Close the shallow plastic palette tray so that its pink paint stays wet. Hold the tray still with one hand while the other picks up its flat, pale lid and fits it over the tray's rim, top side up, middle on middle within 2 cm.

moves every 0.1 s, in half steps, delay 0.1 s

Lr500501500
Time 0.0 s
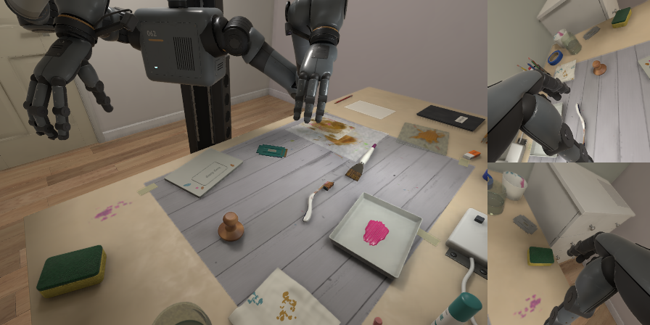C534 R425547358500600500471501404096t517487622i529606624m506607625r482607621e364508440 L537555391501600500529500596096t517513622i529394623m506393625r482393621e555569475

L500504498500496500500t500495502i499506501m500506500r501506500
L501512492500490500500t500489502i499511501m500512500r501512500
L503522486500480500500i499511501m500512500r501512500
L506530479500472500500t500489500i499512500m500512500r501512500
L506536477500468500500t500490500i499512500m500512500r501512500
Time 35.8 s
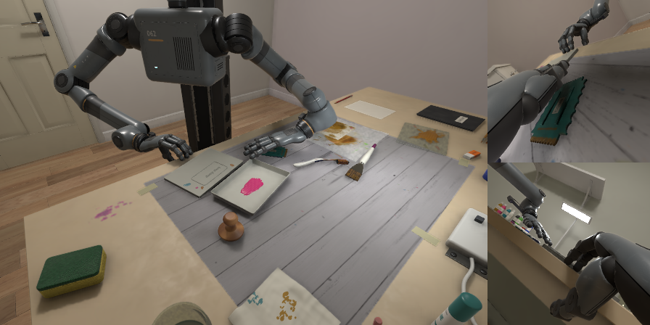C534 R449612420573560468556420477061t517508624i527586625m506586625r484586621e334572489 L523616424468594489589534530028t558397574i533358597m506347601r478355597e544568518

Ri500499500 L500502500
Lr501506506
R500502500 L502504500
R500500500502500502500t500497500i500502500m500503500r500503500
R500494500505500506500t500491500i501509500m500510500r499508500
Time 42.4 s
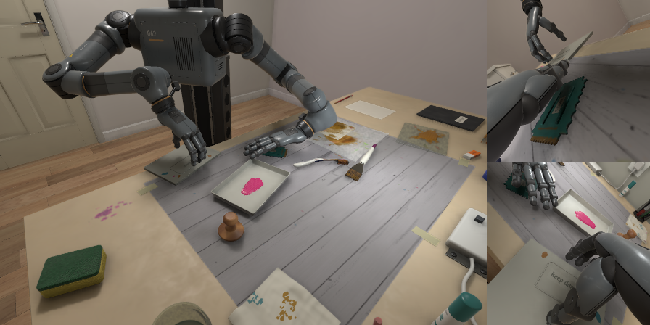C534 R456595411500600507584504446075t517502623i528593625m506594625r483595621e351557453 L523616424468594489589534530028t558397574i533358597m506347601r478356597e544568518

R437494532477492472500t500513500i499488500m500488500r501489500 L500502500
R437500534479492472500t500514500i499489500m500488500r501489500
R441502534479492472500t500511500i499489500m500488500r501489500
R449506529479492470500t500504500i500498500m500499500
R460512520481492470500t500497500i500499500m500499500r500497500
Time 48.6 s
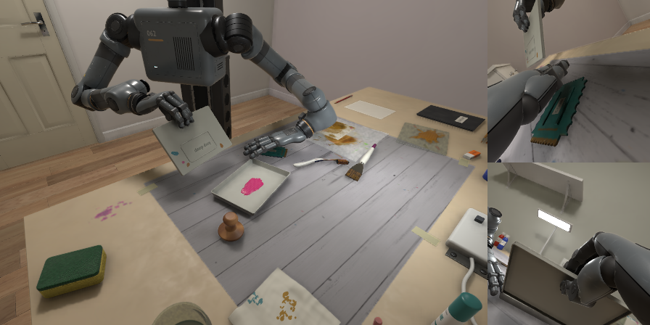C534 R462570406574560471551421465000t517540621i524555624m506555623r487554619e346582484 L523616424469594489589533530028t558397574i533358597m506347601r478356597e544568518

R578488454
R580500454 Lr501505506
R580504454500500500500 Lr501506506
R580506454500498500500 Lr501505506
R580512454t501508498i499488495m500496499r500498499
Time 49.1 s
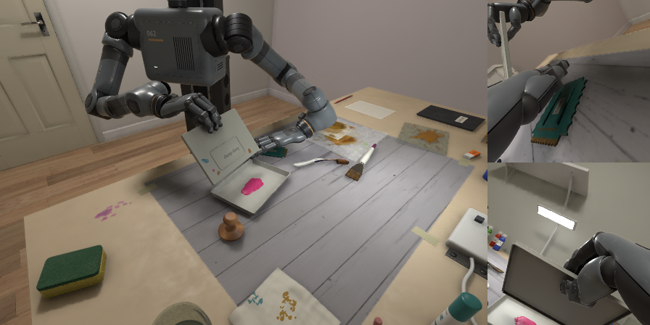C534 R485568392574562473552422465000t517540621i524555624m506555623r487554619e370583466 L523616424469594489589533530028t558397574i533358597m506347601r478356597e544568518

R576518454
R567522461498500502500
R555526469
R544522474500500500500t501510497m500496498
R532518477
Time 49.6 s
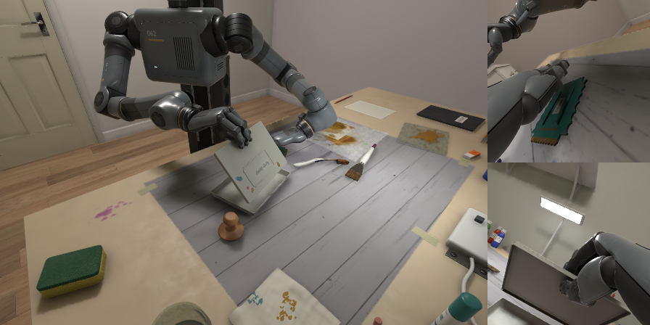C534 R503574383574562474553423466000t517540622i524554624m506554624r487554619e385578457 L523616424468594489589533530028t558397574i533358597m506347601r478356597e544568518

R523512484500500500500
R513508491
hold
hold
R500502502498504502500 Lr501505505
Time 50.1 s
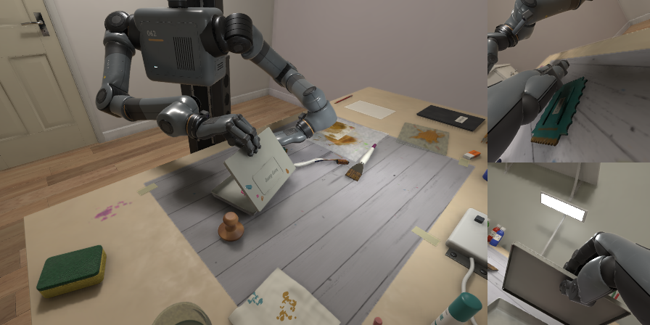C534 R506576381574562474553423466000t516540622i524554624m506554624r487554619e388575454 L523616424468594489589533530028t558397574i533358597m506347601r478356597e544568518

R502506502498506504500e511514515
R500512502500504504500
R498520500
R498522498
R500518498e493496495
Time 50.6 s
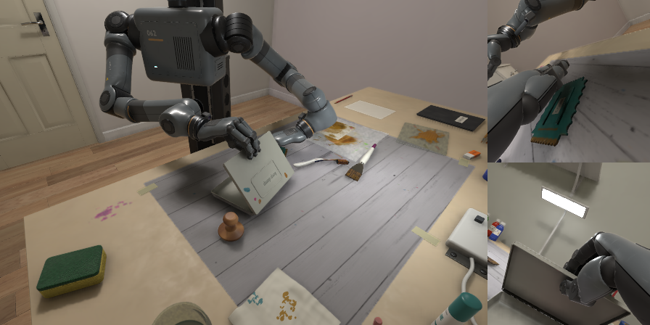C534 R506579381571564472554424464000t516540622i524554624m506554624r487554619e389577457 L523616424468594489589533530028t558397574i533358597m506347601r478356597e544568518

R498512500e489494493
R496504502e492496497
Re496498498
hold
hold
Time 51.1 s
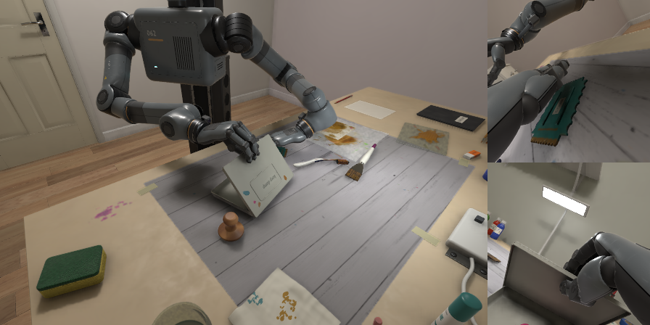C534 R505581381571564472554424464000t516540622i524554624m506554624r487554619e387576456 L523616424468594489589533530028t558397574i533358597m506347601r478356597e544568518

Lr501504505
Rt501508498i499490496
R498500502498500498500t501506498i499492496r500499500
R494502505495500494500t501505499i500493498m500497499
R489508507495500492500t501504499i500494498m500498499
R485512510495498494500t501503499
R483516512496498502500t501503499i500495498m500499499
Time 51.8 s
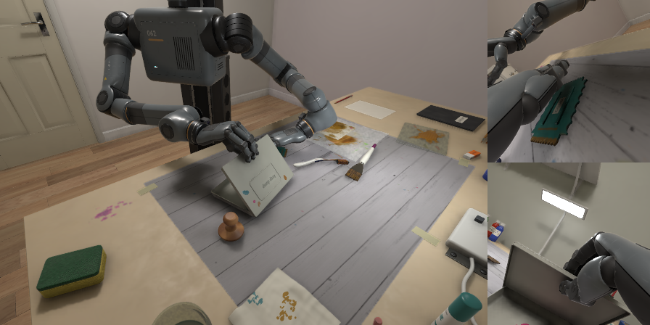C534 R504582382574561470552421467000t517539623i524555624m506555624r487554620e385578457 L523616424468594489589533530028t558397574i533358597m506347601r478355597e544568518

R481518512499498512500r500500501
R483518512502496516500t500503499m500498499r500502501
R483520512502496518500
R485522510504498518500r500501500
R485522510504498516500i500496498
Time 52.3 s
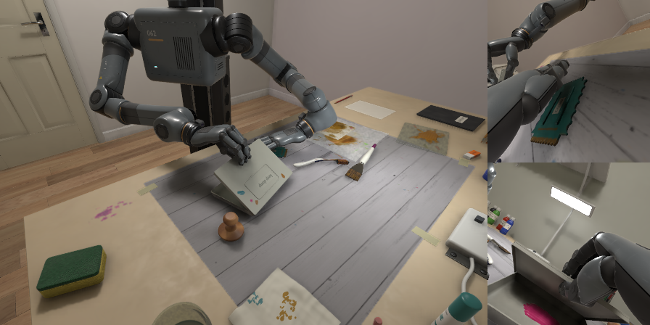C534 R500586385568568472560426468002t517537623i524555624m506555624r487555620e380577457 L523616424468594489589533530028t558397574i533358597m506347601r478356597e544568518

R489520509501498514500m500498499
R491518507501500514500
R494514505501500510500
R496510502501500508500
hold
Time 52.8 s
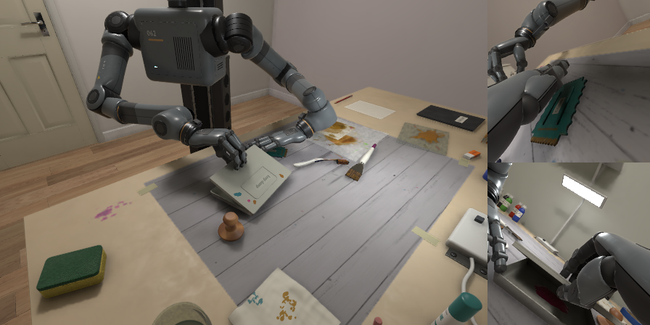C534 R497591387561575473568434468009t516532624i524557625m506558624r487555620e378577457 L523616424468594489589533530028t558397574i533358597m506347601r478356597e544568518

Lr501504504
R498502500502498502500
Lr501505505
hold
R500502500
